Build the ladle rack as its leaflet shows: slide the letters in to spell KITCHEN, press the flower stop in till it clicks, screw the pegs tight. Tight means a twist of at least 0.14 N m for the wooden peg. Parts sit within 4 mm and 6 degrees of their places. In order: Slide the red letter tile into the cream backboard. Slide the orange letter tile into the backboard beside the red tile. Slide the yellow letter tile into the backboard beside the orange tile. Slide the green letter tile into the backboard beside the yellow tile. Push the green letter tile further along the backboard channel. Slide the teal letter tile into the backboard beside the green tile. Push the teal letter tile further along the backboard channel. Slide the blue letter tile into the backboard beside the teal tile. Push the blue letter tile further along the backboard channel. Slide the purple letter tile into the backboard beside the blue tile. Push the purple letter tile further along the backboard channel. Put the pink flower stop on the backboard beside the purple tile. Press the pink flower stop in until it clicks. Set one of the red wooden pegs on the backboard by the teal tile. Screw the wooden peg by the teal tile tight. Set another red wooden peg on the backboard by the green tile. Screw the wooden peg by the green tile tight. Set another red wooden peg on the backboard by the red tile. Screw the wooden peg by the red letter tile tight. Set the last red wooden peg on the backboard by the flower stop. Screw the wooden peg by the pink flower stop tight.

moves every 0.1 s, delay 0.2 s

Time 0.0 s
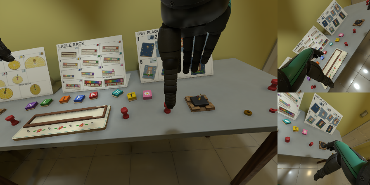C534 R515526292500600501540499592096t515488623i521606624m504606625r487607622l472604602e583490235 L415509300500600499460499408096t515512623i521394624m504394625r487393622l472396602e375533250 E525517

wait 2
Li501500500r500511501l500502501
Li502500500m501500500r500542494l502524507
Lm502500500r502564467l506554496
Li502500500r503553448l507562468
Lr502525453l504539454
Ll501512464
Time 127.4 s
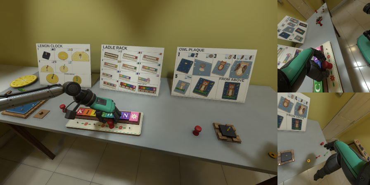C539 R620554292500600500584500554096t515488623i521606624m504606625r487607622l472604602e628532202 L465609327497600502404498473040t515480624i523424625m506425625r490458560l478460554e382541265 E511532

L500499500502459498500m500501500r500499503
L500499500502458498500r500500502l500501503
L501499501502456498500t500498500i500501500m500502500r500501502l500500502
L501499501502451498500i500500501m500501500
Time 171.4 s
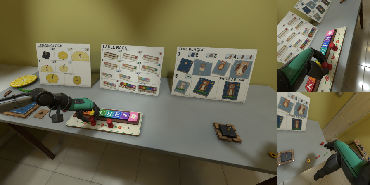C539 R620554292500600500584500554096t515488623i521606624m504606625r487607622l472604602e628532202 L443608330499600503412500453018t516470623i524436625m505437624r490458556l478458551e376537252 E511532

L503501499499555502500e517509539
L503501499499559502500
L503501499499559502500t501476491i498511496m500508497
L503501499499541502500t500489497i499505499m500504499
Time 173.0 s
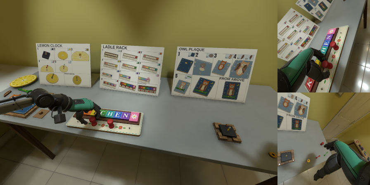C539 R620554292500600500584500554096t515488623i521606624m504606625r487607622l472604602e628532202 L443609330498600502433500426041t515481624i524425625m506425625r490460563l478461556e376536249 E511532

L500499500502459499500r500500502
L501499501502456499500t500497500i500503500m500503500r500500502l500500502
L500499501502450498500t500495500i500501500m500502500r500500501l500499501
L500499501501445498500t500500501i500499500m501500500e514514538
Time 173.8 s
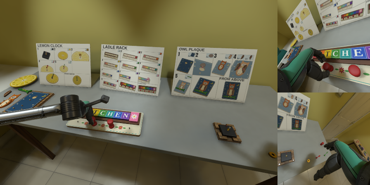C539 R620554292500600500584500554096t515488623i521606624m504606625r487607622l472604602e628532202 L443608330500600503557503418031t515476625i524431625m506431625r490459566l479461560e383543267 E511532

L498500500499498501500t502488496i499500499m500500498r500500498l500500498
Lt503477491i499505497m499504496r500500497
Lt503473490i499510497m499509496l501500497
Lt503480494i499512497m500508498r500500497
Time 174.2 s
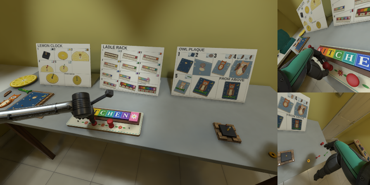C539 R620554292500600500584500554096t515488623i521606624m504606625r487607622l472604602e628532202 L443608330499600503565503424020t515469623i523433625m506436623r490459565l479461558e385544270 E511532

Lt502484495i498514497m500505499r500500497l501499498
L501500500500504500500l500500498
L501500500499523501500t503481493i498515496m500506498r500500497l500500498
L500500500499545502500t503483494i498513496m500505498l500500498
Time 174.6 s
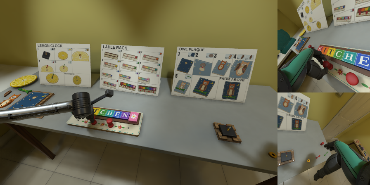C539 R620554292500600500584500554096t515488623i521606624m504606625r487607622l472604602e628532202 L442608330499600503564503423017t514467623i524432625m506438623r490459561l479460556e385544269 E511532

L500500500499557502500t503481493i498515495m500506497r500500497l500499498
L500501499499558502500t503478492i498516495m500507497l500499498
L501501499499553501500r499499498l500499498
L501501499499546501500t503476491i498519494m500509496r499499498
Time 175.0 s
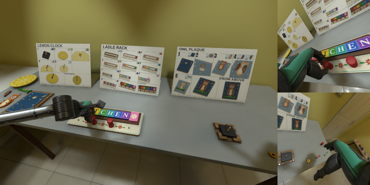C539 R620554292500600500584500554096t515488623i521606624m504606625r487607622l472604602e628532202 L443608331498600502499502400017t515467623i523432625m505439623r491460558l479459553e377538254 E511532

L501501499499542501500l500499499
L501501499499540501500
L500501499499539501500t504477491r500498499l500499499
L501501499499538501500
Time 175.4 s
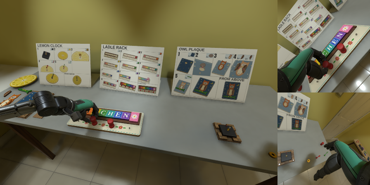C539 R620554292500600500584500554096t515488623i521606624m504606625r487607622l472604602e628532202 L443608330498600502441501419016t514467623i524433625m505439623r490459557l478458552e375536249 E511532

L501501499499541501500
L501501499499544501500
L501501499499548501500
L502501499498553502500e516510537
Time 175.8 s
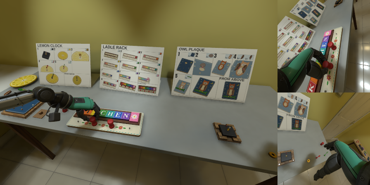C539 R620554292500600500584500554096t515488623i521606624m504606625r487607622l472604602e628532202 L443608331499600503407500464016t514467623i524433625m505439623r490457556l478458551e377538255 E511532

L502501499498557502500
L502501499499559502500
L501501499499548502500t503486496i498510498m500505499
Lt500499500i500501500m500501500
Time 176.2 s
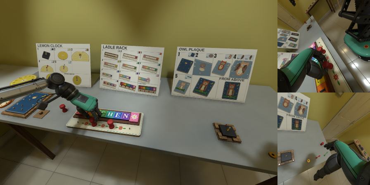C539 R620554292500600500584500554096t515488623i521606624m504606625r487607622l472604602e628532202 L444608331500600503408499540016t514467623i524433625m505439623r490457556l478458551e385542270 E511532

L499501499500495501500t500501500i500499500m500499500
L497501499501467500500i500498500m500497500
L496501499501449499500t500501499i500498500m500497500
L497500499501442499500t501502500i500497500m500497500
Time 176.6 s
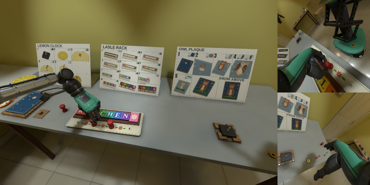C539 R620554292500600500584500554096t515488623i521606624m504606625r487607622l472604602e628532202 L444608331499600503409498542020t513470624i524432625m505438623r490457556l478458551e385543271 E511532

L498499500501443498500t501510500i500492500m500491501r500501502l500501501
L498499500501448498500t501510501i500491500m501489501r500502506l501502505
L499499500501452498500i500495500m501491501r500501505l500502503
L500499500502456498500i500501500m501497501r500501503l501502505
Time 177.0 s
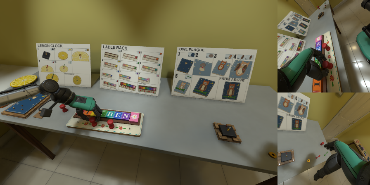C539 R620554292500600500584500554096t515488623i521606624m504606625r487607622l472604602e628532202 L443609330498600502406499466035t514477624i524424625m506429624r490458558l478459552e378538256 E511532

L500499500502460498500i500504500r500500502l500500503
L500498499502462498500r500500502l500500503
L500498499502461498500r500500502l500500502
L500499500502460499500r500500502
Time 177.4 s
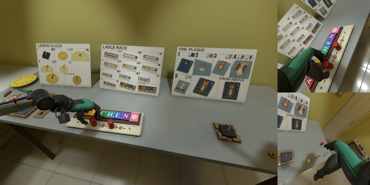C539 R620554292500600500584500554096t515488623i521606624m504606625r487607622l472604602e628532202 L443609330499600502440501420040t514481624i524426625m507426625r490459562l478460557e376536249 E511532

L500499501501458499500t501498500i500502500m500502500r500501503l501501502
L501499500501452498500t501496500
L501499500502446498500t501489498i499505499m500505498r500500499l501500499e512514534
L501499500502442498500t500497500i500504500m500504500r500500501l500500501
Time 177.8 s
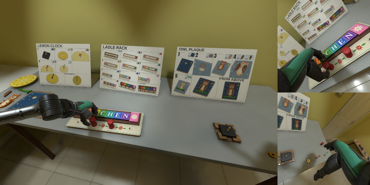C539 R620554292500600500584500554096t515488623i521606624m504606625r487607622l472604602e628532202 L443609330499600502496502400037t515479624i524427625m507428625r490460565l479461559e377538253 E511532

L500498501501444499500t500498500i500508500m500509500
L501499500500462500500i500500501m500499500l500500501
L501500500500484501500t502487497i499503499m499503498r500500498l500499498
Lt503476493i499507497m499506496r500500497l501500497
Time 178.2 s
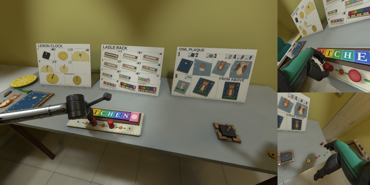C539 R620554292500600500584500554096t515488623i521606624m504606625r487607622l472604602e628532202 L443609330500600503563503422028t514477624i524434625m507434625r490460566l479461560e384544269 E511532

Lt504472490i499510496m499510496r500500497l501500497
Lt503478493i499510497r500500497l501499497
Lt502478492i498516495m500508498r500500497l501500497
L500499500500502500500t502480494i498516496m500507499r500500497l500500498
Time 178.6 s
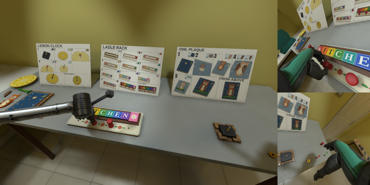C539 R620554292500600500584500554096t515488623i521606624m504606625r487607622l472604602e628532202 L443609330499600503565503424018t515468622i524432624m505438622r490460563l479461557e385545270 E511532

L500500500499519500500t502483495i498514497m500506499r500500497l500500498
L500500500499541501500t502486496i498512497m500503499l500500498
L500500499499555502500t503483494i498513496m500505498r500499497l500499498
L500501499499559503500t503480492i498514495m500506497l500499498
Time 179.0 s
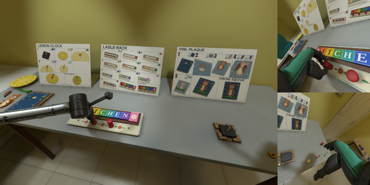C539 R620554292500600500584500554096t515488623i521606624m504606625r487607622l472604602e628532202 L443609330499600502542503409017t514468623i524433625m505439623r490460559l479460554e381542263 E511532

L501501498499554502500t503478492i497516495m500508497
L501501499499547501500r499499499l500499499
L501501499499542501500l500499499
L501501499499540501500r500499499
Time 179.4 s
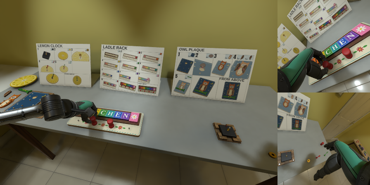C539 R620554292500600500584500554096t515488623i521606624m504606625r487607622l472604602e628532202 L443609330498600502469502405017t515467623i523433625m505439623r490459557l478459552e376536250 E511532

L501501499499539501500
L501501499499538500500
L501501499499540501500
L501501499499544501500
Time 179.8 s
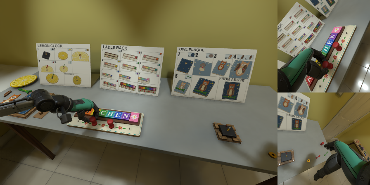C539 R620554292500600500584500554096t515488623i521606624m504606625r487607622l472604602e628532202 L443609330498600503424501435017t515468623i523433625m505439623r490458556l478458551e376536250 E511532

L502501499498547501500
L502501498498552502500e515510536
L502501498499557502500
L502501498499560502500
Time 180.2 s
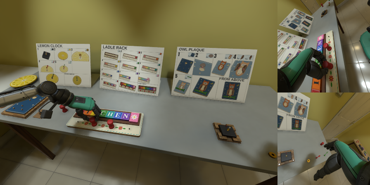C539 R620554292500600500584500554096t515488623i521606624m504606625r487607622l472604602e628532202 L444609330499600503400499495017t515468623i523433625m505439623r490458556l478458551e380540260 E511532

L502501499499552502500t502485495i499510497m500504498r500499500
L501501499499529502500t500496499i500502500m500501500r500499500
L500501499499501501500t500501500i500499500m500499500r500501500
L498501499500471500500i500498500m500498500r500501500
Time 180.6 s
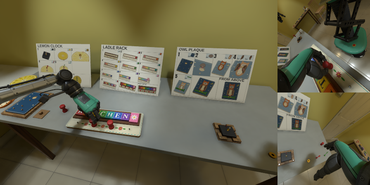C539 R620554292500600500584500554096t515488623i521606624m504606625r487607622l472604602e628532202 L444609330500600503419498558018t515469624i523433625m505440623r490457556l478458551e388544274 E511532

L497501500501451500500t500501500i500497500m500497500
L497500500501443499500t501501500i500497500m500497500
L498499500502443498500t501508500i500493500m500491501r500501502l500501501
L498498500502447498500t500509500i500493500m501489501r500502503l501503503
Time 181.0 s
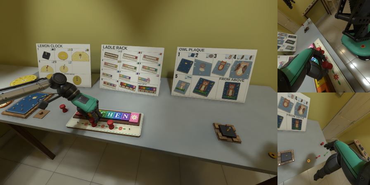C539 R620554292500600500584500554096t515488623i521606624m504606625r487607622l472604602e628532202 L444609330498600502400498507023t514471624i523430625m505436623r491458556l478458551e381541263 E511532

L499498500502452498500i500496500m501492501r500501506l501502505
L499499500501456498500i501500500m501496501
L500499500502459498500r500500503l500500502
L500498500502462498500r500500502l500500502
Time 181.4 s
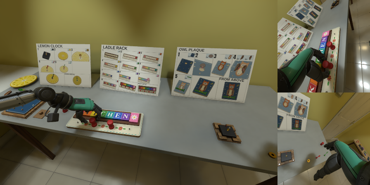C539 R620554292500600500584500554096t515488623i521606624m504606625r487607622l472604602e628532202 L443609330498600502419500441039t514480624i523424625m506426625r491460562l479461555e376537251 E511532

L501498500502462498500r500500502
L500499500501460499500l500500502
L501499501501458499500m500501500r499500503l500500503
L500498501502454499500m500501500
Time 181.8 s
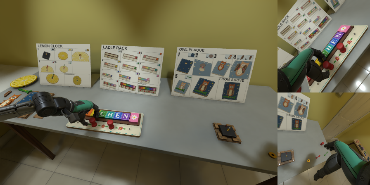C539 R620554292500600500584500554096t515488623i521606624m504606625r487607622l472604602e628532202 L443609330499600502462501408040t514480624i524425625m506426625r491460564l479461557e376536249 E511532

L501498501502447498500t501492499i499503500m500504499r499500500l501500500
L501499500502443498500t501498500m500503500r500500501l501500500e518516543
L501500500501442498500t500493500i500507500m500508500
L500498501501458500500t501503501i500511501m500510501r500500501l500500501
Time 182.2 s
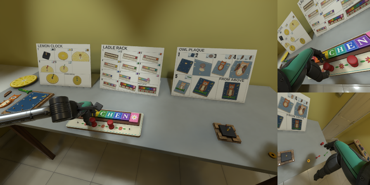C539 R620554292500600500584500554096t515488623i521606624m504606625r487607622l472604602e628532202 L443609330500600502532502405034t514477624i523427625m506429625r490460565l479461559e380541260 E511532

L501500500500480501500i500511500m500506500
Lt502492499i499500499m500500499r500500499l500500499
Lt502475494i499506497m500507496r500500497l500500497
Lt503466489i498510496m499512494l501500497
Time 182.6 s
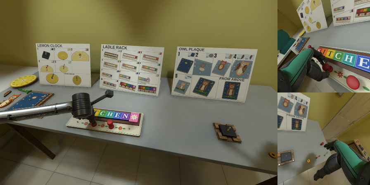C539 R620554292500600500584500554096t515488623i521606624m504606625r487607622l472604602e628532202 L443609330499600504565503424027t515479624i523438625m506436625r490460566l479461560e385544270 E511532

Lr500500497
Li498513496m499511496r500500497l501499497
L499499501499511500500
L498500501499532501500r500500497
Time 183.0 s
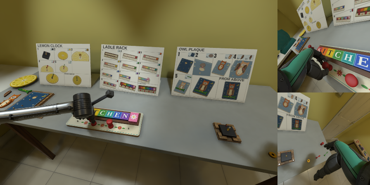C539 R620554292500600500584500554096t515488623i521606624m504606625r487607622l472604602e628532202 L443609330499600503565503424019t515471623i523436625m505438623r490460563l479461556e385544270 E511532

L498500500499548502500t502474491r500500497l500500498
L499500499499554502500
L499500499499552502500i499514495r500499497l500500498
L499500499499548501500
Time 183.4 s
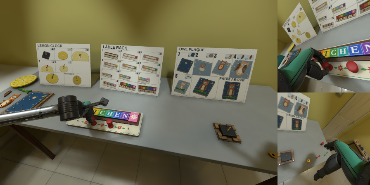C539 R620554292500600500584500554096t515488623i521606624m504606625r487607622l472604602e628532202 L443609330498600502514502401018t517470624i523435625m505439624r490460559l479460553e378539257 E511532

L499501499499545501500
L499501499499542501500t499476491i498515495r500499499l500499499
L499501498499539501500
L500501499499538501500
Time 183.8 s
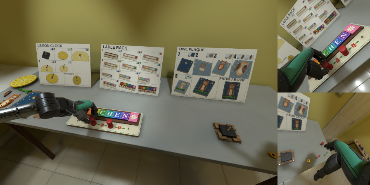C539 R620554292500600500584500554096t515488623i521606624m504606625r487607622l472604602e628532202 L443609330498600502451501413018t517470624i524435625m505439624r490459557l479460552e375536249 E511532

L500501499499539501500r500499499l500499499
L500501499499540501500
L500501499499537500500
L501503499499530500500
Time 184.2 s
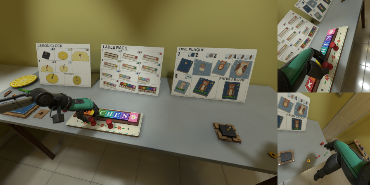C539 R620554292500600500584500554096t515488623i521606624m504606625r487607622l472604602e628532202 L443609330498600503413500450018t516470624i524435625m505439624r490458556l478458551e376537252 E511532

L501504499499520500500
hold
L500503498499503500500
hold
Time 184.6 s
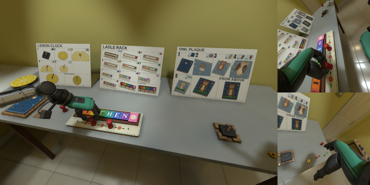C539 R620554292500600500584500554096t515488623i521606624m504606625r487607622l472604602e628532202 L443609331499600504402500478017t518470624i524435625m505440623r490458556l478458551e378539257 E511532

Lt497476491i497516495r499499500
L501504498499505501500t497473489i497517494m501510496
L501504498499515501500i497518494
L501504498499519501500t497472488
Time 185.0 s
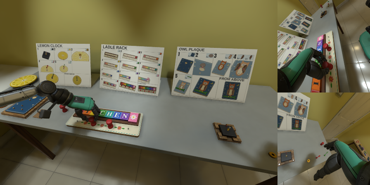C539 R620554292500600500584500554096t515488623i521606624m504606625r487607622l472604602e628532202 L443609331499600504402500480017t518470624i523435625m505440623r490457556l478458551e378539257 E511532

L500504498499513501500m501510495
hold
hold
hold
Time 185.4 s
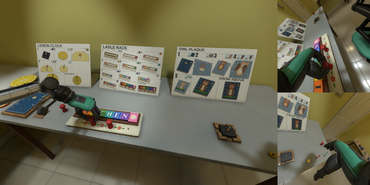C539 R620554292500600500584500554096t515488623i521606624m504606625r487607622l472604602e628532202 L443609331499600504400499497017t519470624i523435625m505440624r490457556l478458551e379540261 E511532

L500501497499493500500t495472488
L500499497499485500500t496479493i499514496m500507497
L500499497499483499500t499493498i499505499m500503499
L500499498500486499500t502500500i499499500m500501500
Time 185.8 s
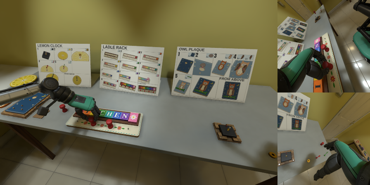C539 R620554292500600500584500554096t515488623i521606624m504606625r487607622l472604602e628532202 L443608330499600503401499487018t517470624i523435625m506439624r490457556l478458551e379539258 E511532

L500499499500491500500t503501500i499498500m500500499
L500498499t503501500i500498500m500499500
L500496499t502501500i500498500m500498500
L500493499t500506500i500495500m500493500r500501501l500501501
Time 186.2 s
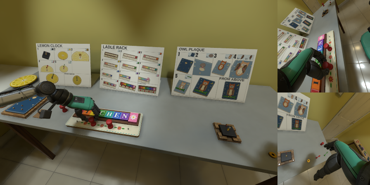C539 R620554292500600500584500554096t515488623i521606624m504606625r487607622l472604602e628532202 L443608330499600503403500474022t518472624i523432625m505437624r490457556l478458551e378538256 E511532

L500487500t498512500i500489500m501485500r500502504
L500482500t497510500i501491500r500501503l501502505
L500486500i501495500m501492501r500501507l501501504
Lt498502500l501501506
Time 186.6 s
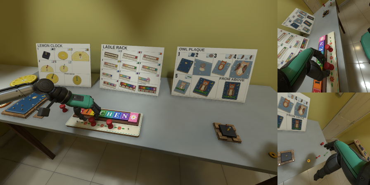C539 R620554292500600500584500554096t515488623i521606624m504606625r487607622l472604602e628532202 L443603330499600503403500474042t517481624i523423625m506425624r490459559l478460552e377537255 E511532

hold
Lr500500502l500501504
L499499501r500500502l500500502
L492495504500496500500
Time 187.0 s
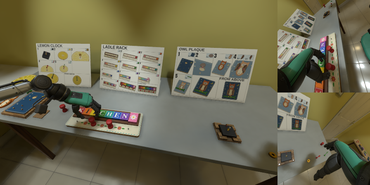C539 R620554292500600500584500554096t515488623i521606624m504606625r487607622l472604602e628532202 L443602330499600503403500474046t515484624i524422625m506423625r490459564l479461558e377537255 E511532

L483490509500490499500
L469490515500480499500
L457493520499472499500
L451495523499468499500
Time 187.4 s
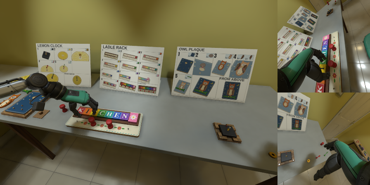C539 R620554292500600500584500554096t515488623i521606624m504606625r487607622l472604602e628532202 L436599334499600502408500460046t515484624i524422625m506423625r490459566l478461560e376536252 E511532

L451495524499467499500
L452496524499467499500
L452496524499467500500
L451497524500467500500
